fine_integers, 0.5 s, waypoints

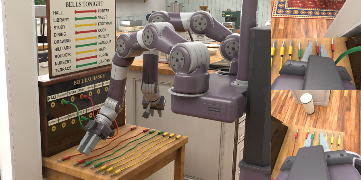R 425 -217 112, 25 -67 -70, -94 -34 0, 27. L 482 230 56, 13 71 -70, 98 -20 -2, 27. Base. Camera -532 1380 646, 55 -81 -22, -83 -56 1
42547,-21661,11184,20918,-14665,8752,2673,48221,22953,5562,-19444,-15786,-8050,2729,0,0,0

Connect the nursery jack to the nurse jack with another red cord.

51147,-21877,6184,19730,-15887,8178,2673,55875,23063,5562,-19569,-15749,-8136,2732,22,25,-5
